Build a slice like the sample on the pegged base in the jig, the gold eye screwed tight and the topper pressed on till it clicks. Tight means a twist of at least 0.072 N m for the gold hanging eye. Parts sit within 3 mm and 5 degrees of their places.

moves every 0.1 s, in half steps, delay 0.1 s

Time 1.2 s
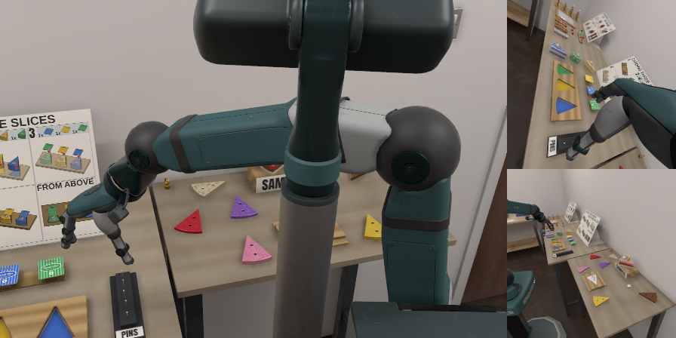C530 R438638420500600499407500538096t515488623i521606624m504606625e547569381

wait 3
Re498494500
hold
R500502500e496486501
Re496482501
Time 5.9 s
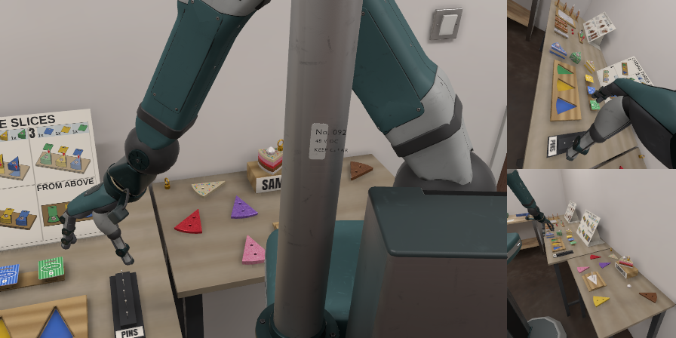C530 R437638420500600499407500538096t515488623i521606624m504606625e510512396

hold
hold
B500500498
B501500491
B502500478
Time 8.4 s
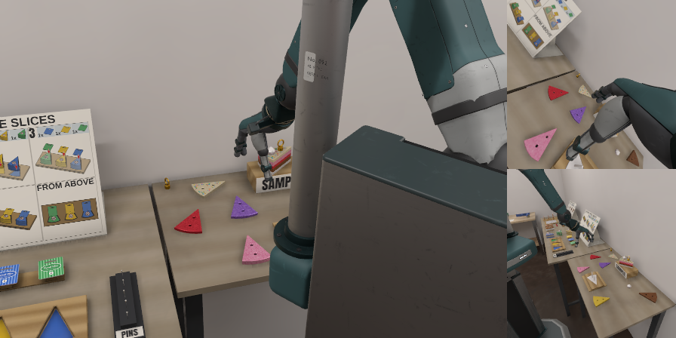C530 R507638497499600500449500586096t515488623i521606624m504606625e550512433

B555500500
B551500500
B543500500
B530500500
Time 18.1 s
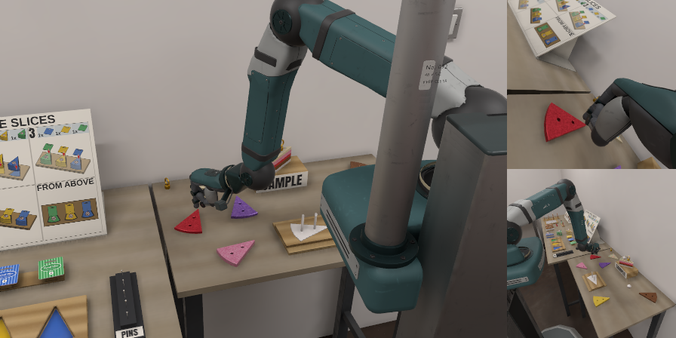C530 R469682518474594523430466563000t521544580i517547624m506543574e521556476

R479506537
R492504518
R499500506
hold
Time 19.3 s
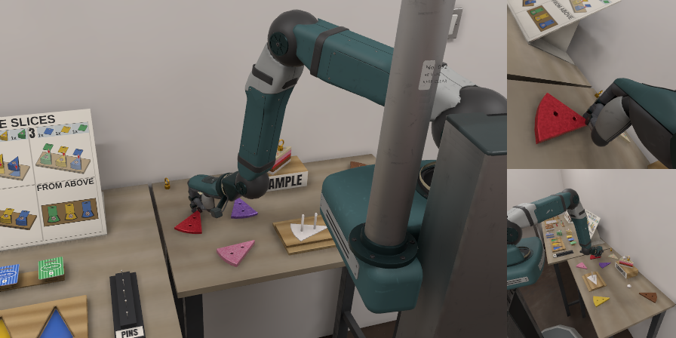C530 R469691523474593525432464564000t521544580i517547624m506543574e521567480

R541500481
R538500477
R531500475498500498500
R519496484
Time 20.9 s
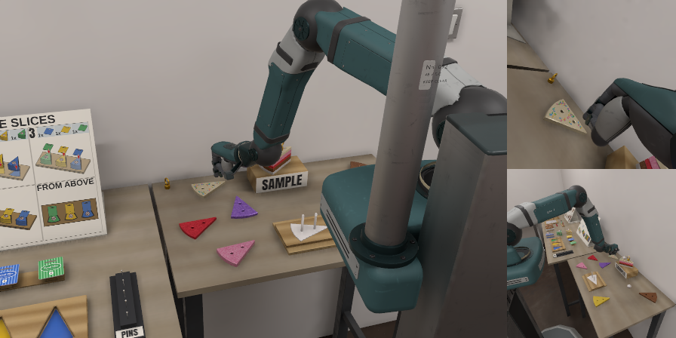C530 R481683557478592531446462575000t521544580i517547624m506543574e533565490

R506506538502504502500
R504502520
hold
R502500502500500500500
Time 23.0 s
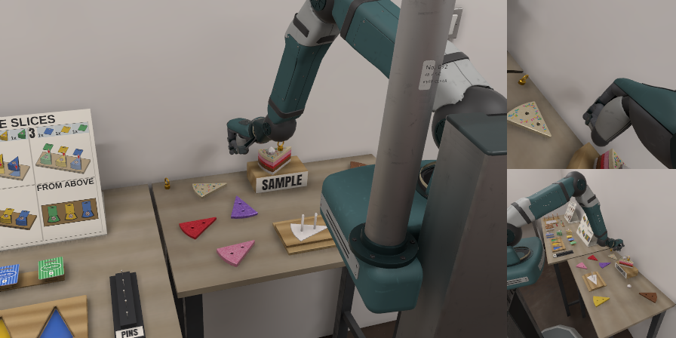C530 R493663559480592532452462579000t521544580i517547624m506543574e541546488

R584438510498514498500
R599464511498516498500
R607486511498518498500
R609496513500520498500
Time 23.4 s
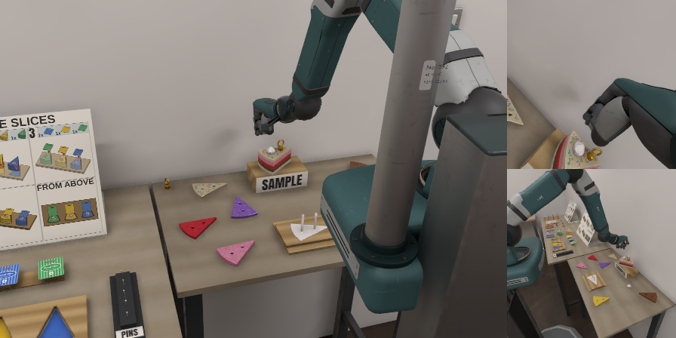C530 R511654561484593533460463584000t521544580i517547624m506543574e549536487

R609500513500520498500
R612500514500520498500
R614500514498522498500
R614504514498522500500
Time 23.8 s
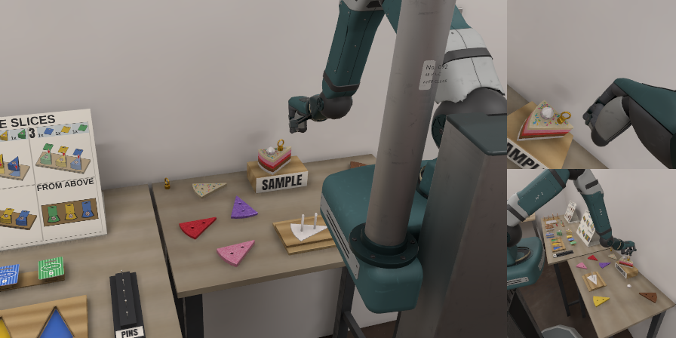C530 R537654564490593534474464590000t521544580i517547624m506543574e563533490

R611508513500522500500
R605526512500520498500
R596548510498518498500
R580572509498514498500
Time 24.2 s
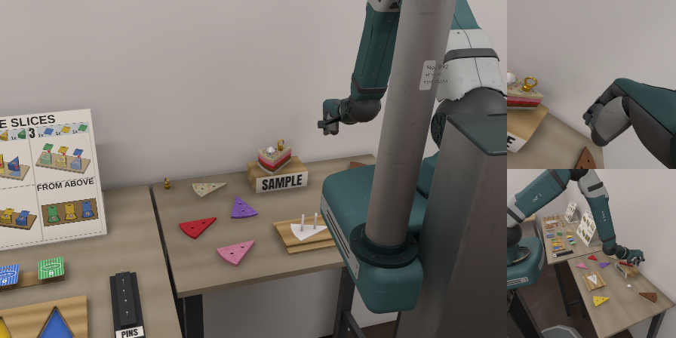C530 R557658566495594535487465593000t521544580i517547624m506543574e570534492

R561588507500512498500
R544590505500508500500
R533582503500506500500
R525560501502504500500
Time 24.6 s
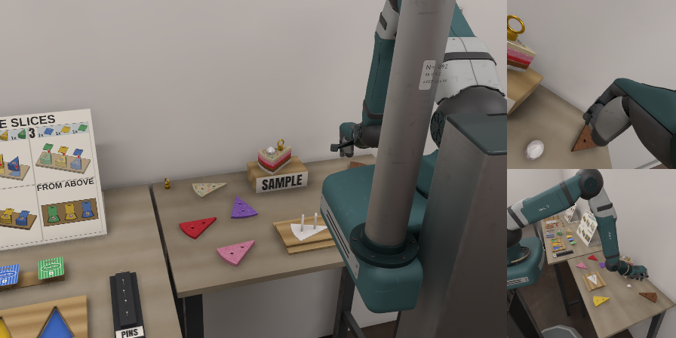C530 R569678568498594534494466594000t521544580i517547624m506543574e577553502

R516540500502502500500
R508520500500502500500
hold
R502500500
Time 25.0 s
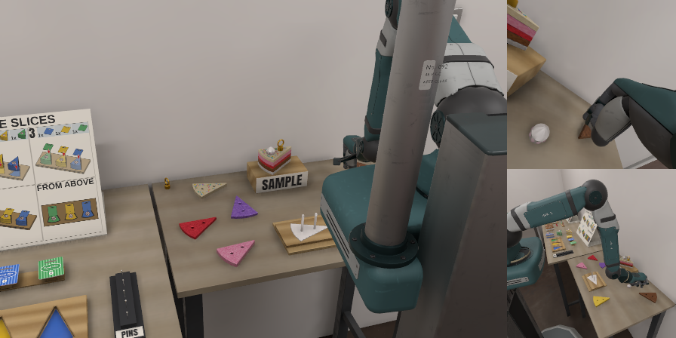C530 R571684568498594534496466594000t521544580i517547624m506543574e578558504

hold
R502502500
R503518495
R504532491
R508532492500502500500
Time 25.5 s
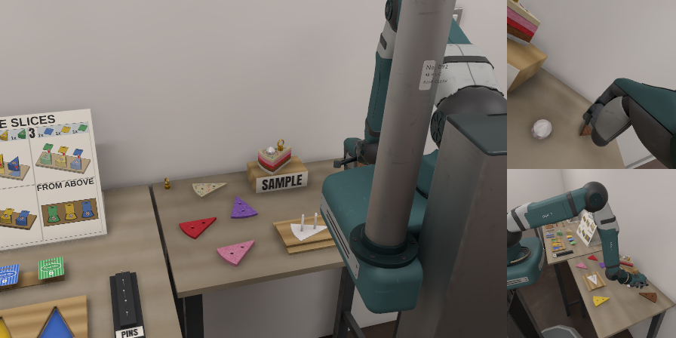C530 R572687567499594534496466594000t521544580i517547624m506543574e578561505

R513524495
R523512491500504500500
R532504487500506500500
R542500487500508500500
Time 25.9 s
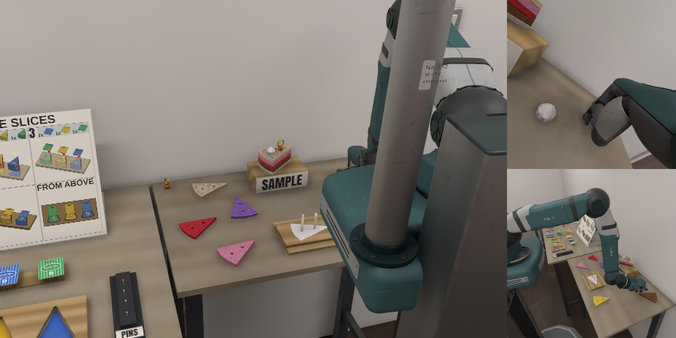C530 R577691565500594534499466594000t521544580i517547624m506543574e581564506

R547500490500510500500
R550500495500510500500
R551500501500510500500
R549500510500510500500
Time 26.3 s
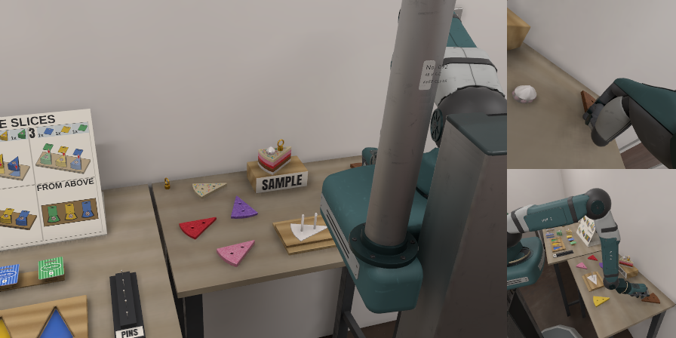C530 R587691564502594534506466594000t521544580i517547624m506543574e587564505

R549500516500508500500
R546498523500508500500
R541498528502506500500
R536500533502506500500
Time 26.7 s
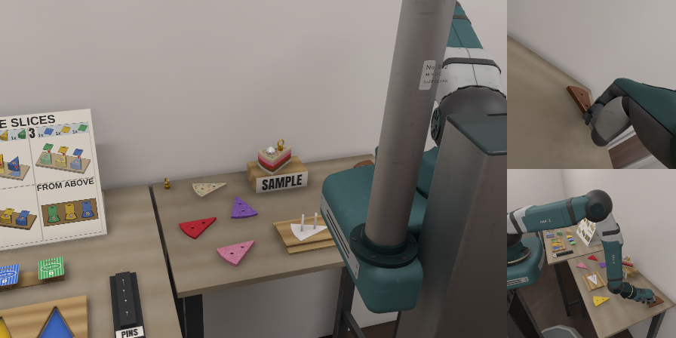C530 R597690569504594535512465593000t521544580i517547624m506543574e592565505

R530500536502504500500
R523498532
R515494521502502500500
R508486508
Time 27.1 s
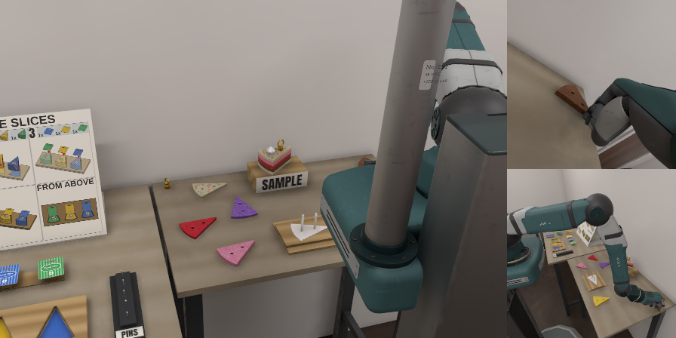C530 R601690575506593535514464592000t521544580i517547624m506543574e594567505

R502476502498500500500
R489462505490498500500
R474456512482494502500
R463466520474492504500
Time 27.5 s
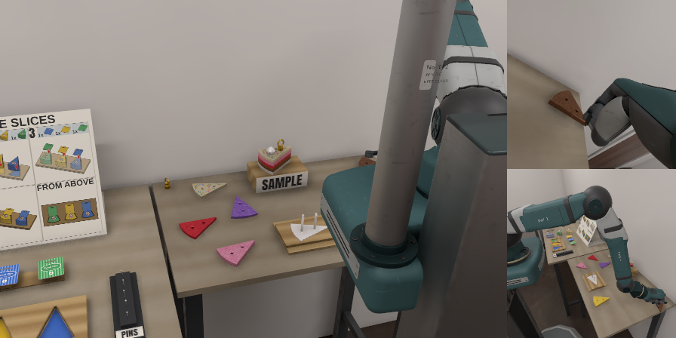C530 R600684576505595531513469594000t521544580i517547624m506543574e594561504

R456480524468492505500
R456492524468492505500
R462498521472492502500
R470502515480494502500
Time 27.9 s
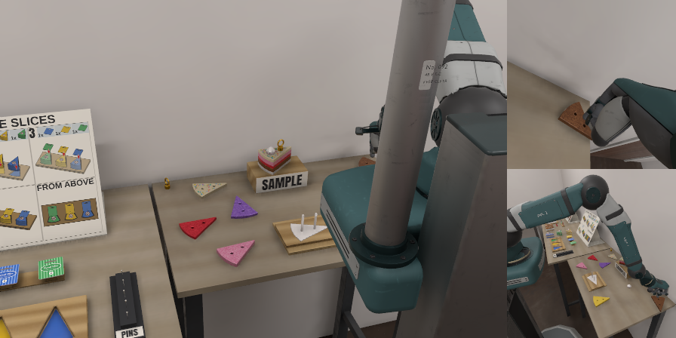C530 R590681581501600507507493599000t521544580i517547624m506543574e588555503

R480502511486498501500
hold
R494500501498500500500
hold
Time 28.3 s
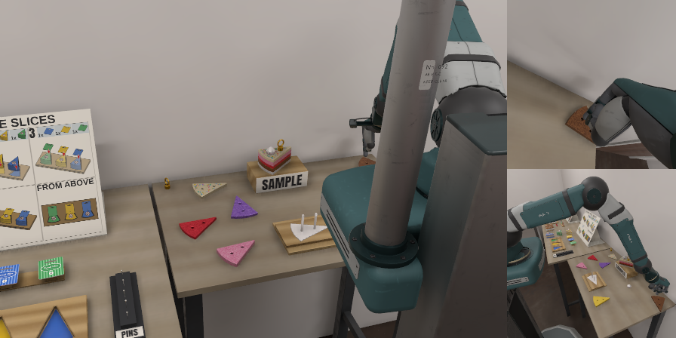C530 R588681582500600501506499600000t521544580i517547624m506543574e587556503

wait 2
Rt499501508i499510503m500500505
R502500500t498492529i499528505m499505523
Rt495468543i501545503m498528544
Rt495449534i503543499m498552544
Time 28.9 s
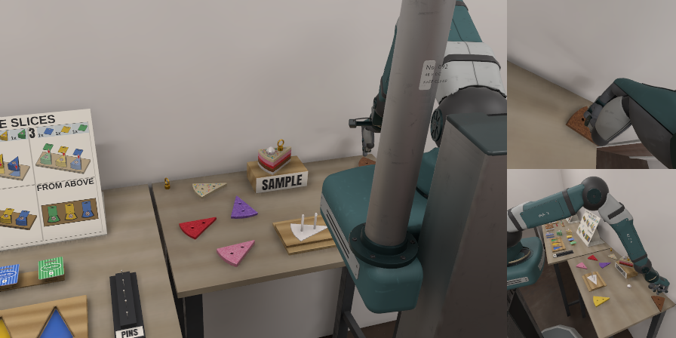C530 R588681582500600501506499600000t520542598i516564628m505544588e587556503

Rt496454516i502532495m499552527
Rt498470501i504519496m500538508
Rt499487498m500519500
Ri502506498m500509500
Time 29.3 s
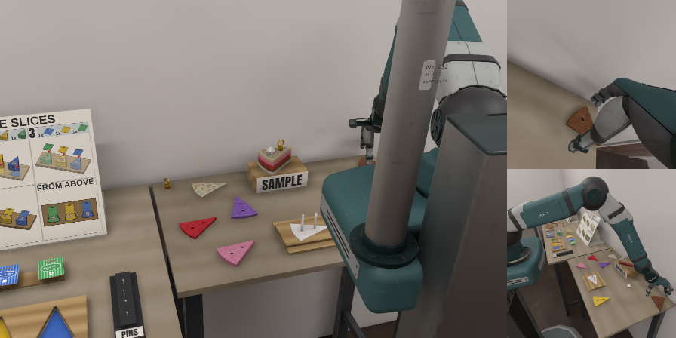C530 R588681582500600501506499600095t515491624i520601626m504601625e587556503

hold
hold
hold
R501502512t500513501i500492500m500490500
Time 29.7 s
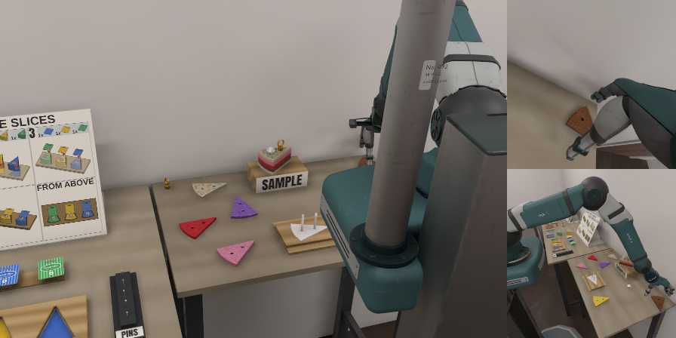C530 R588681582500600501506499600096t515488623i521603625m504607625e587556503

R501504522t500516501i500490500m500488500
R502510520i500490500m500489500
R503514512t500505500i500497500
R501510504t500502500i500496500m500495500
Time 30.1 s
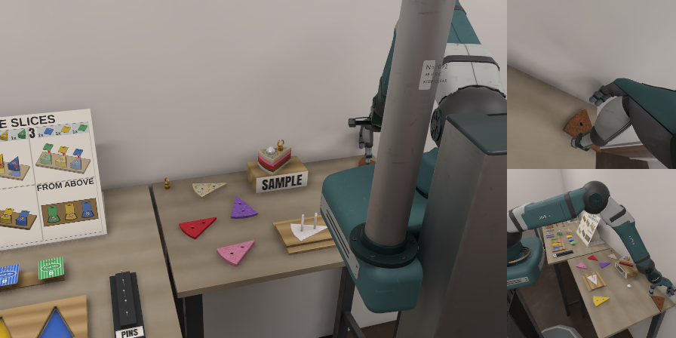C530 R588683585500600501506499600075t515503624i521592626m504595625e587559504

Rm500495500
R500500500t500504500i500501500m500500499
Rt500509500i500497500m500499500
R500502500t500499500i500499500m500499500
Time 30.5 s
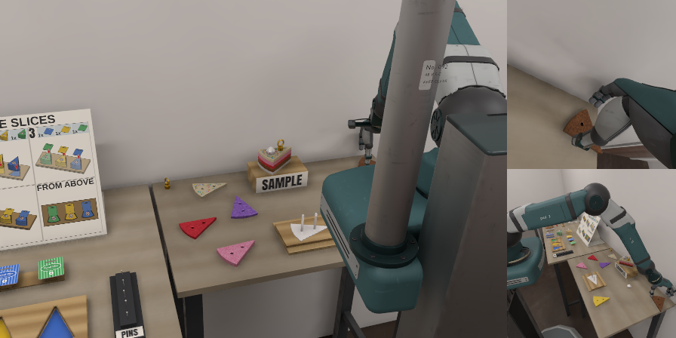C530 R588683586500600501506499600070t515506624i521591626m504591625e587560504

R500518500t500497500
R500532500
R500532502m500499500
R500524500
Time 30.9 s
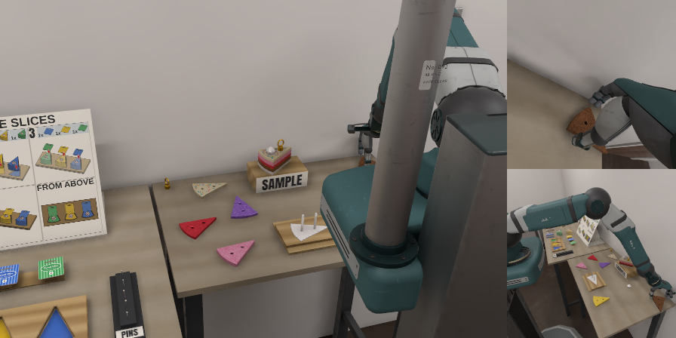C530 R588688586500600500506499600069t515505624i521589626m504590625e587563505

R500510500
hold
R500500500
hold
Rt500505500i500496500m500495500
hold
